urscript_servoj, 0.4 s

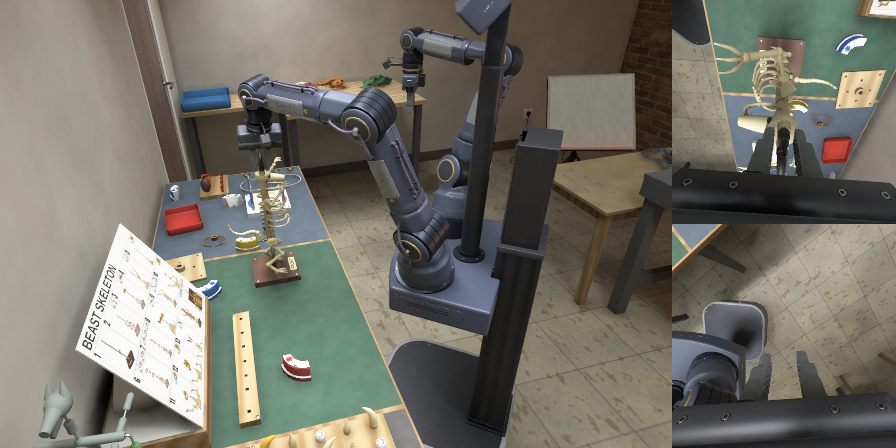R joints 34 -16 17 92 -15 96 -29, 281 -368 392, 1 0 -100, 17 -99 0, 28. L joints -14 18 -5 72 -10 79 137, 519 201 370, 22 -18 -96, 77 63 5, 21. Torso joints 486. Base. Camera -185 1118 849, 40 -76 -51, -90 -44 -5
servoj([0.5851, -0.2716, 0.3020, 1.6107, -0.2561, 1.6751, -0.5043]) # right
rq_move(190) # right
servoj([-0.2422, 0.3137, -0.0868, 1.2568, -0.1684, 1.3819, 2.3880]) # left
rq_move(205) # left
set_torso([0.486])
set_base([0.000, 0.000, 0.0000])

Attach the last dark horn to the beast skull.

servoj([0.5849, -0.2733, 0.3017, 1.6114, -0.2558, 1.6754, -0.5047]) # right
servoj([-0.2359, 0.2617, -0.0790, 1.1721, -0.1642, 1.5462, 2.2898]) # left
rq_move(113) # left
